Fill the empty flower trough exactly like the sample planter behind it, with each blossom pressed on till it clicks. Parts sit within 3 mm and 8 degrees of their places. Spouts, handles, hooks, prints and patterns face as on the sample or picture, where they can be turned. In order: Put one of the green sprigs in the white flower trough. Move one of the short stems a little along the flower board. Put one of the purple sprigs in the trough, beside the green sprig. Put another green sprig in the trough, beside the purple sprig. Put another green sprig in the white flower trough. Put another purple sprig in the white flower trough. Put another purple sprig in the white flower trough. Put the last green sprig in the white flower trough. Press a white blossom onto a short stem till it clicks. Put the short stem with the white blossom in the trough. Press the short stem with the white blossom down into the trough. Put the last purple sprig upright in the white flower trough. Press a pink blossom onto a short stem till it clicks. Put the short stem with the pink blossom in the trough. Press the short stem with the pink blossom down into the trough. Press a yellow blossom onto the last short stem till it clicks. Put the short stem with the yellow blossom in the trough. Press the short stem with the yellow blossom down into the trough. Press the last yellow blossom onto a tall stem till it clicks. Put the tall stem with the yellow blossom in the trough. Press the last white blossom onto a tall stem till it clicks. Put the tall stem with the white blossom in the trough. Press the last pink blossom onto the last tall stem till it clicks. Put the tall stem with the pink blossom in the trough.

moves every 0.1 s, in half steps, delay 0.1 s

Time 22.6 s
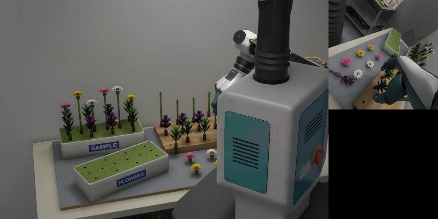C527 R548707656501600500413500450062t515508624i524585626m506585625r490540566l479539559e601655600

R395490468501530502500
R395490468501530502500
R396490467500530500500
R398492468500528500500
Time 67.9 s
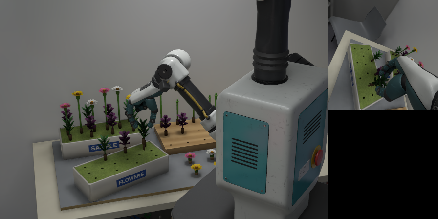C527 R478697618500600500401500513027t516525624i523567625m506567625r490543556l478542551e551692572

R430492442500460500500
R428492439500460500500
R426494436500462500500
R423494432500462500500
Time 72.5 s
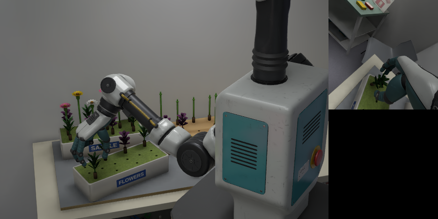C527 R445709591500600500411500455051t515514624i524580625m506580625r490541563l479539556e520684553

R504456502500502500500r500500502
R509452509500504500500l500500501
R518458524500510500500
R532472544500514500500
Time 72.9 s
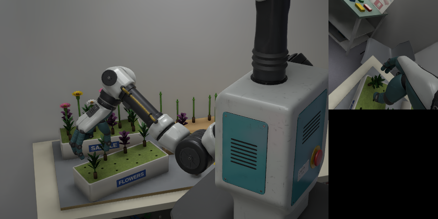C527 R446702592500600500410500456062t515509624i523585625m506585625r490541566l479539559e519683555

R546486566500518500500
R556494580500524500500
R562496588500530500500
R566496590500532500500
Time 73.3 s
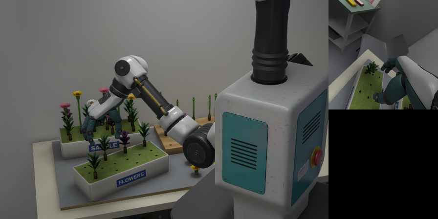C527 R454698604500600500405500468062t515509624i523585625m506586625r490541566l479539560e526684564

R563496590500532500500
R563498590502534499500
R563498590502536499500
R563498590500536500500
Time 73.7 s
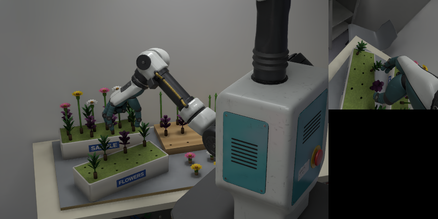C527 R467698623500600500400500491062t515509624i523585625m506586625r490541566l479539560e540684576

R565498592501536502500
R565498592503536500500
R563498590502534499500
R563498590500534500500
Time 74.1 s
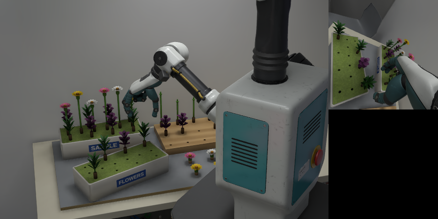C527 R481699643500600500401500517062t515509624i523585625m506586625r490541566l479539560e552681585

R561502587500530500500
R556510580502526499500
R544522564502522499500
R530536540503518500500
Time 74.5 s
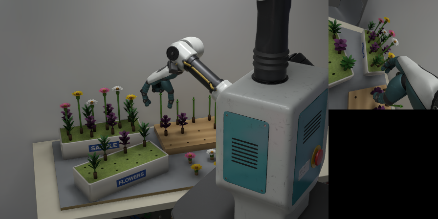C527 R493700661500600499407500538062t515509624i523585625m506586625r490541566l479539560e560676592

R517542520503512500500
R509538506502508499500
R502524499500506500500
hold
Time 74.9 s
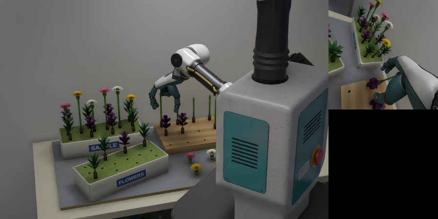C527 R497708668500600500412500547062t515509624i523585625m506586625r490541566l479539560e562677592

hold
hold
R499518498t500506500i500495500m500495500
R500540500
